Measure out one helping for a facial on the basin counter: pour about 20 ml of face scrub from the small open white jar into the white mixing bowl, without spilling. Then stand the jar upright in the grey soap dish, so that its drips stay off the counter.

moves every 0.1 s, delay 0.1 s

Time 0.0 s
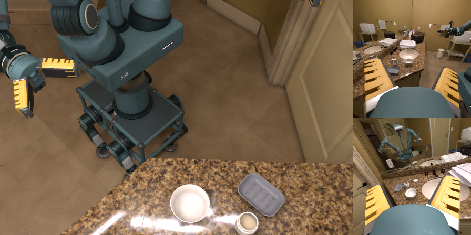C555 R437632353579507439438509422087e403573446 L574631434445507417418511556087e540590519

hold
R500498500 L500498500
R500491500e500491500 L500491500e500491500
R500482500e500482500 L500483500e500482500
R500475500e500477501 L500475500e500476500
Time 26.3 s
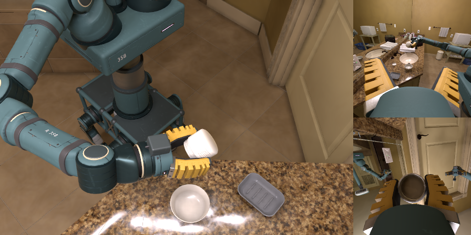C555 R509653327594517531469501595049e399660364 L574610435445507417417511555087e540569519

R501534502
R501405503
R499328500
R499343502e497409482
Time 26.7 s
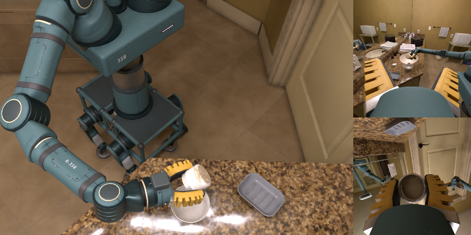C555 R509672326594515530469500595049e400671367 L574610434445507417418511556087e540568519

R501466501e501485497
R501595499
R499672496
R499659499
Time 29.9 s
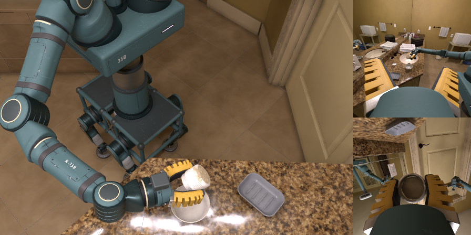C555 R509673326594515530469500595049e400671367 L574610434445507417418511556087e539569519

R500496498
hold
hold
hold
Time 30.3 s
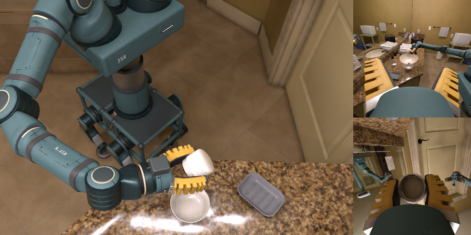C555 R509663326594516531469500595049e399665366 L574610434445507417418510556087e540569519

hold
hold
hold
hold
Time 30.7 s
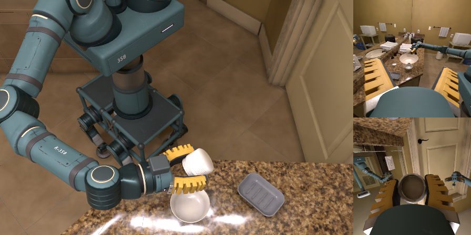C555 R509663326594516531469500595049e399665366 L574610434445507417418511556087e540569519

hold
hold
hold
R499496500501500496500
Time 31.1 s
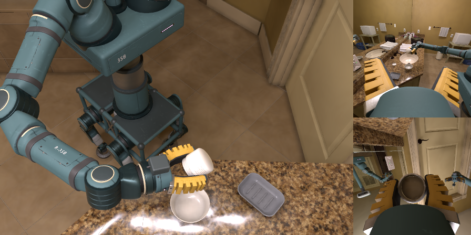C555 R509663326594516531469500595049e399665366 L574610434445507417418511556087e540569519

R499492500503500492500e503516504
R499491499504500489500e507527507
R499480499504500488500e509524506
R499422499502500492500e505478492
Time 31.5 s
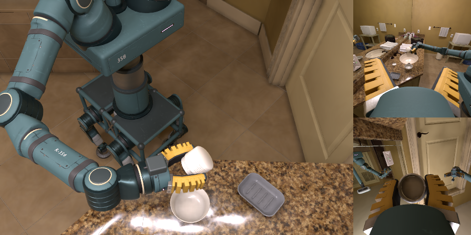C555 R509660326595506531469500595049e400671367 L574610434445507417418511556087e540569519

R500382500e503440483
R500464502
R500597501
R500675496502500498500
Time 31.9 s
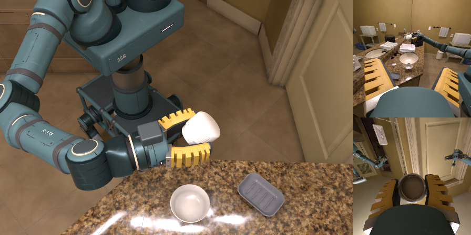C555 R508633327595501531469501595049e402660364 L574610435445507417418511556087e540568519

R500662498e520580533
R501540503e505521510
R501399503e486453479
R499324500e483407463
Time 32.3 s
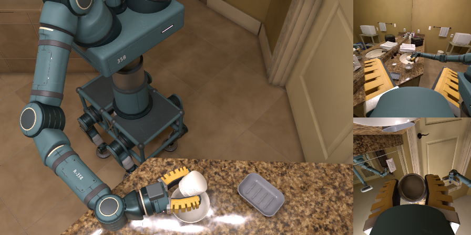C555 R509677326595496531469500595049e404681370 L574610434445507417418510556087e539569519

R499342502
R501467501
R501596499
R499677496502501498500e510601534
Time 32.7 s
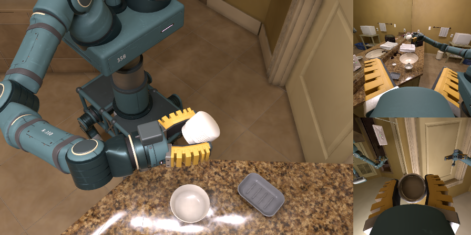C555 R509632327595500532468501595049e402660364 L574610435445507417418511556087e540568519

R499664498e520583534
R501540503e505519509
R501403503e487451478
R499326501e483408463
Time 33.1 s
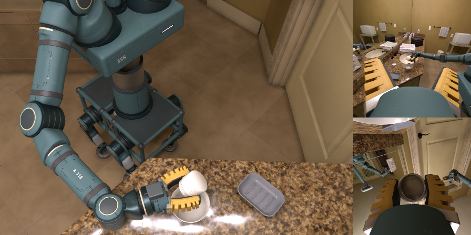C555 R509678326595496531469500595049e403681371 L574610434445507417418510556087e539568519

R499340502
R501462501
R501596499
R499676496e512600534
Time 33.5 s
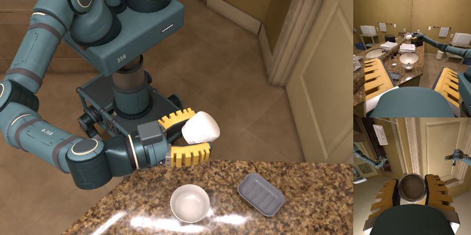C555 R509632327595500531469501595049e402660364 L574610435445507417418511556087e539569519

R499659498
R501540503
R501403503
R499326500e483407463
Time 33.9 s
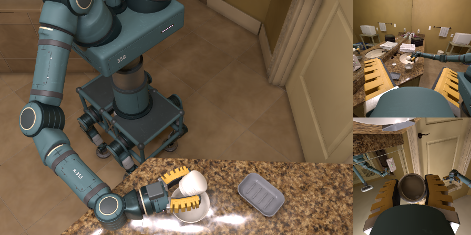C555 R509685326595496531469499595049e406689374 L574610434445507417418510556087e539569519

R499344502e497414472
R501461501
R501596499
R499674496
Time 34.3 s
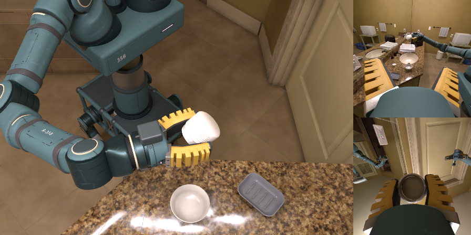C555 R509633327595500531469501595049e402660364 L574610435445507417418511556087e540568519

R499663499
R501540503e506519508
R501402502e488454480
R499325500e484409464
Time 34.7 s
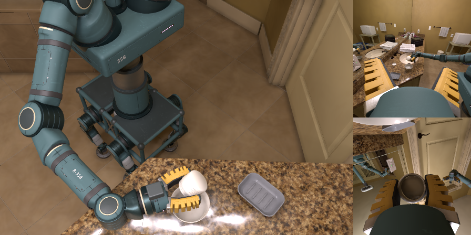C555 R509685326595496531469499595049e406689374 L574610434445507417418510556087e539569519

R498338502e494408470
R501461502e499479493
R501598499e502559518
R499675496e511599534
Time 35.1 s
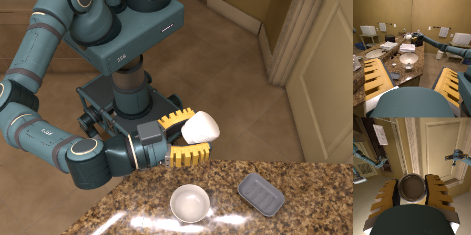C555 R509640327595500531469501595049e402671367 L574610435445507417418511555087e540569519

R499659499e520578533
R501537503e505516507
R502399502e486450478
R499326500e482407463
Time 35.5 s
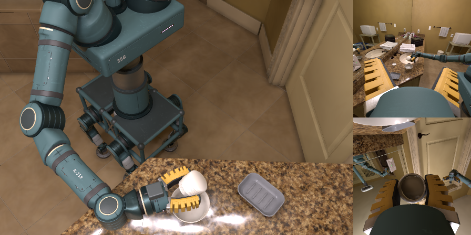C555 R509685326595496531469499595049e406690375 L574610434445507417418510556087e539569519

R498339502e494409470
R500461502
R501595499
R500673496
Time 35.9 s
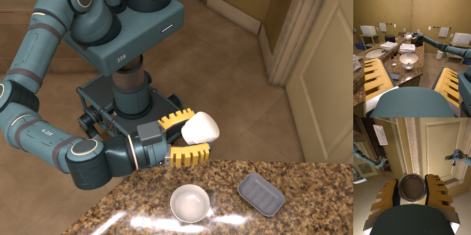C555 R508633327595500531469501595049e402661364 L574610435445507417418511556087e540568519

R500660499e522580533
R501537503
R501413503
R499397502
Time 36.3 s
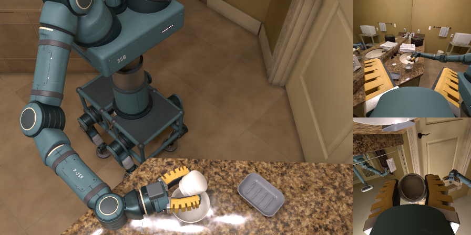C555 R509686326595496531469499595049e406690375 L574610434445507417418511556087e539569519

R499457502
hold
hold
R499499501
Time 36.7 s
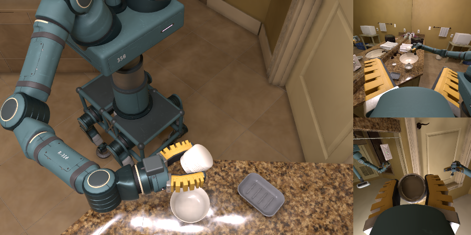C555 R509659326595498531469500595049e402676369 L574610434445507417417511556087e540569519

hold
hold
hold
hold
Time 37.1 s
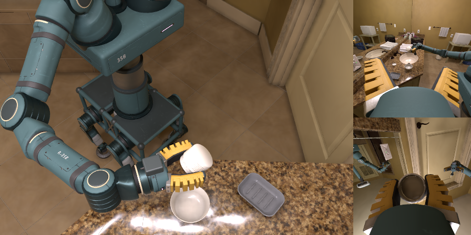C555 R508659326595498531469500595049e402676369 L574610434445507417418511556087e540569519

hold
hold
hold
hold
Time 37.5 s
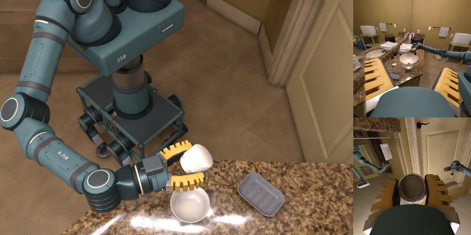C555 R508659326595498531469500595049e402676369 L574610434445507417418511556087e540569519

hold
hold
hold
hold
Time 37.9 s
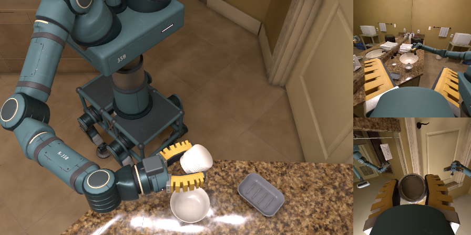C555 R508659326595498531469500595049e402676369 L574610434445507417418511556087e540569519

R500428499
R500379499e501431479
R501461503e501478493
R500595501e503558517
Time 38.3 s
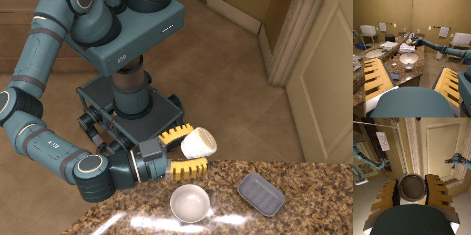C555 R508634326595499531469500595049e402661364 L574610434445507417418511556087e540568519

R500677496e511600534
R500660497
R501538503
R500400503
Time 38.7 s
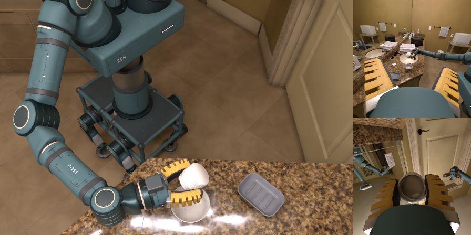C555 R508685325595497531469500595049e406689374 L573610433445507417418510556087e539569519

R499327501e482408464
R499343502e495412472
R501464501e501482494
R501598499e503560518
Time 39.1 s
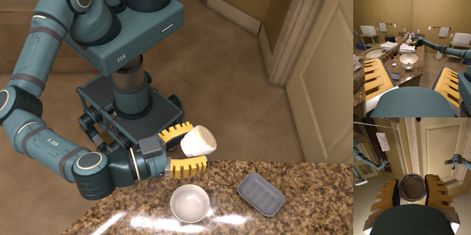C555 R508633326595499531469500595049e402661364 L573610434445507417418511556087e540568519

R499673496e511597533
R499661499e520579533
R501539503
R501403503
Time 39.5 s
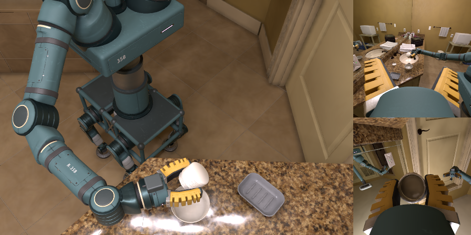C555 R508684325595497531469500595049e406689374 L573610434445507417418511556087e540569519

R499325500
R499342502e496412471
R501461501
R501596499
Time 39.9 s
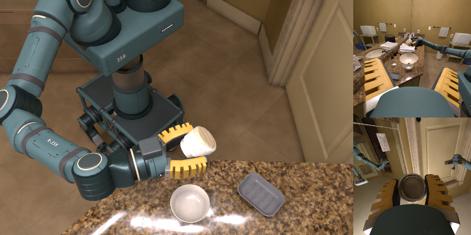C555 R508629326595499531469501595049e402661364 L573610435445507417418511556087e540568519

R499674496
R499663499
R501536503e506518508
R501401502e488454480
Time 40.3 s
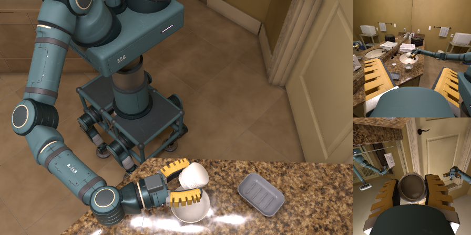C555 R508685325595497531469500595049e405688374 L573610434445507417418511556087e539569519

R499326500e484409464
R499344502e495411471
R501463501e499481494
R501598499e502559518
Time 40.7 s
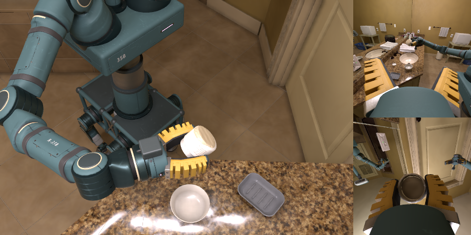C555 R508633326595499531469501595049e402661364 L573610435445507417418511556087e540568519

R499676496e511599534
R499663499e520580534
R501540503
R501404502
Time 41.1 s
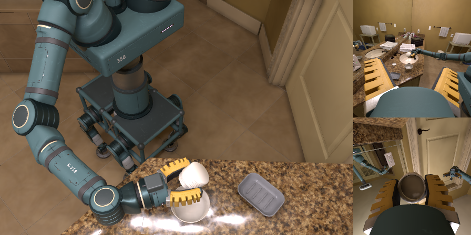C555 R508684325595497531469500595049e406689374 L573610434445507417418511556087e540569519

R499325500e482407463
R499343503e496412471
R501464502
R501596498
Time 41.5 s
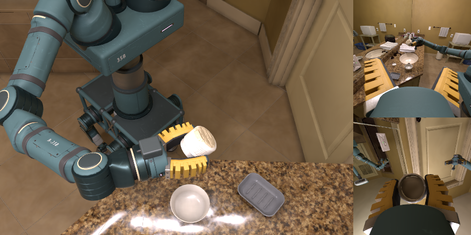C555 R508634326595499531469501595049e402661364 L573610435445507417418511556087e540568519

R499674496e511598534
R499660499e521580533
R501537503e505518508
R501403502e486452478
